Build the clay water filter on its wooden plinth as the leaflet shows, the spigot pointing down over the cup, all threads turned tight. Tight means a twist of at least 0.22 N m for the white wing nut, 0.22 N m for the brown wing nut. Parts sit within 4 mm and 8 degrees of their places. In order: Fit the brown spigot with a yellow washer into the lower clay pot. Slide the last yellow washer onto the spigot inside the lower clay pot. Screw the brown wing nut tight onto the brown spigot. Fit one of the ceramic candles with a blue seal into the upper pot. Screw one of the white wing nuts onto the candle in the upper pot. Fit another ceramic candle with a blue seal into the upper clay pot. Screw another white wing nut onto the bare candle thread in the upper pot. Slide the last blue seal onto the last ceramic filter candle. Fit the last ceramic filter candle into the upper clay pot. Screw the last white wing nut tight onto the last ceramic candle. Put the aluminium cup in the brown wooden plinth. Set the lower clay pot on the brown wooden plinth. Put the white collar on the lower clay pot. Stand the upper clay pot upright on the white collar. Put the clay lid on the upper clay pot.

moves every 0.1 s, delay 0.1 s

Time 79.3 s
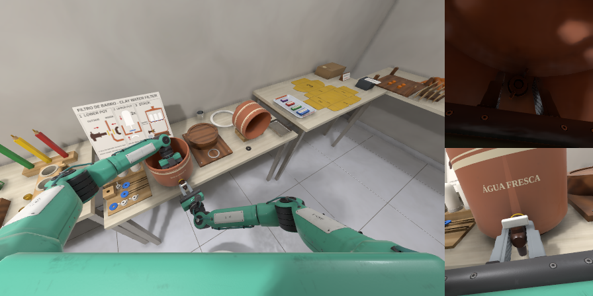C548 R448679346442500582582503558021e563637294 L442679356536579450582500557041e385606303 E500548

L500491520503500503500
L504486528505500504500e515488519
L505489520504500503500
L502495507
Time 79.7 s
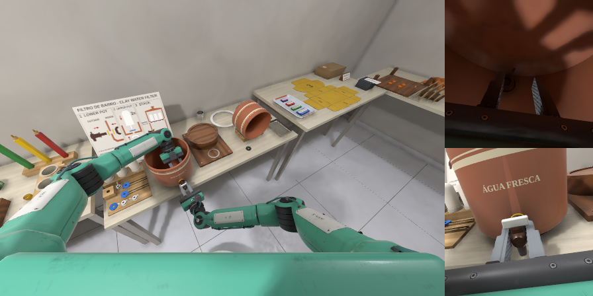C548 R448679346442500582582503558021e563637294 L442676363533582453582500558041e388604308 E500548

hold
L500499499500500500460
hold
hold
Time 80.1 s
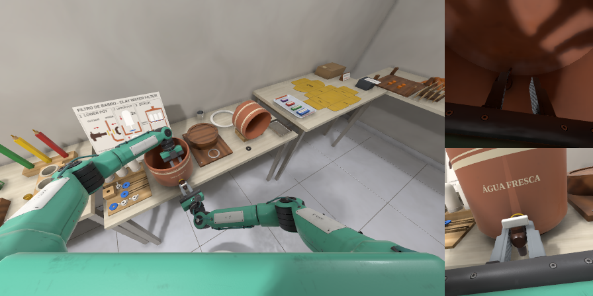C548 R448679346443500582582502557021e563637294 L442675365532583454582500558034e389602309 E500548

hold
L501499498
L505499493
L508499488
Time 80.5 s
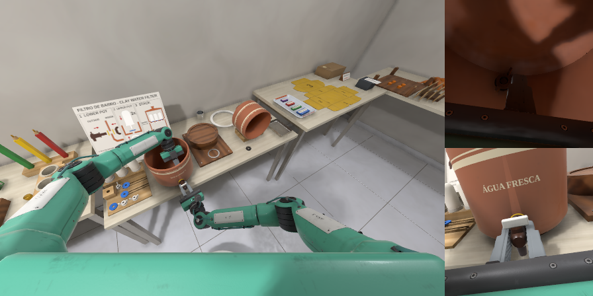C548 R448679346442500582582503558021e562637294 L442675365532583454582500558000e389603309 E500548

L509499488
L505499490
L495497488
L485496485
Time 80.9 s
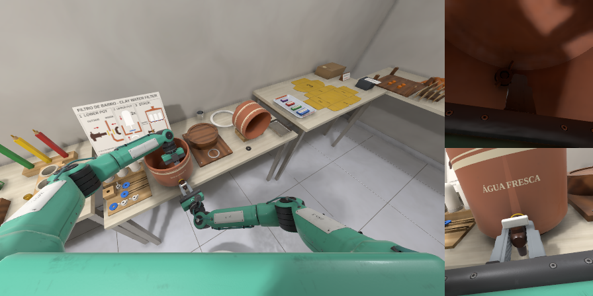C548 R448679346442500582582503558021e562637294 L445675360532583454582500557000e387603307 E500548

L481498484
L482502485
L484507488
L489512491
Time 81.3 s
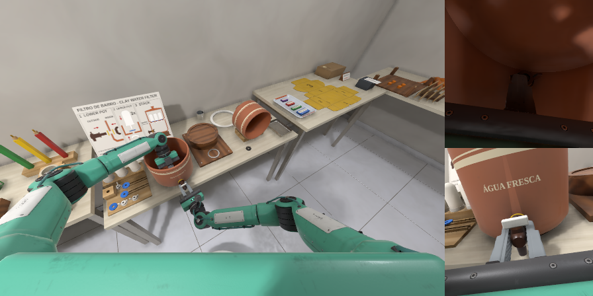C548 R448679346441500581581502559021e563637294 L437676354532583454582500558000e379603301 E500548

L498514497
L504514501
L502509507
L498503512
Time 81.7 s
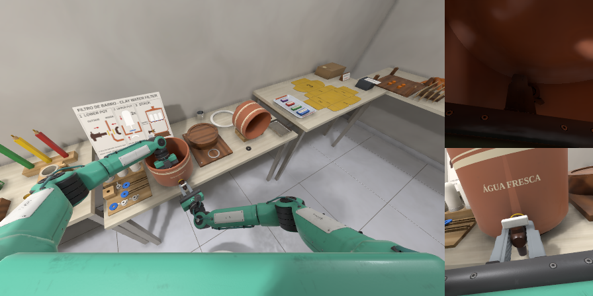C548 R448679346442501581581503558021e563637294 L436681354533583454582500558000e380605300 E500548

L505493517
R501499501 L517485520e518493519
L526487518
L527493513
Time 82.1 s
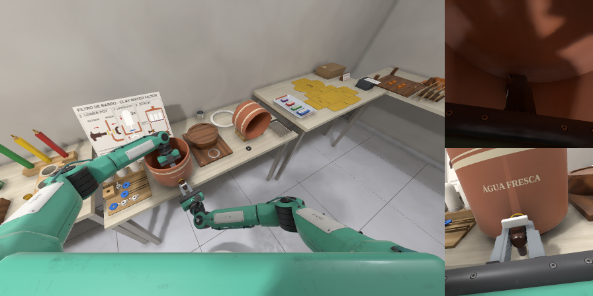C548 R448679346442501582582503558021e563637294 L440678362532582454582500558000e385604305 E500548

L522498501
L514499491501500500500
L502495488
L492489489
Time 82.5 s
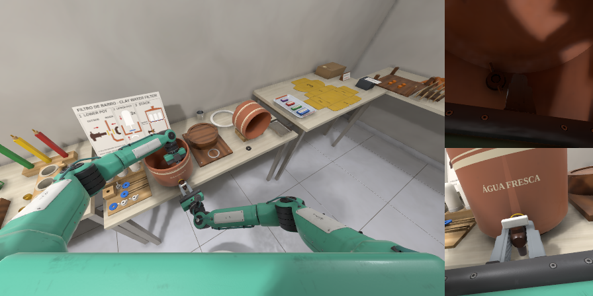C548 R448679346442501582581503558021e563637294 L447677362532583454582500557000e390604308 E500548

L486490488
L483495486
L481501485
L482504486
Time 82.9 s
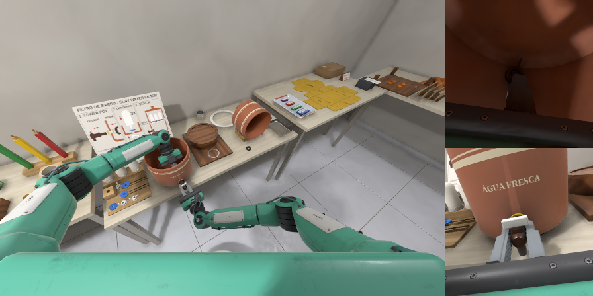C548 R448679346442501581581502558021e563637294 L442674358532583454582500558000e382603304 E500548

L484508488
L489512491
L498514497
L504514502
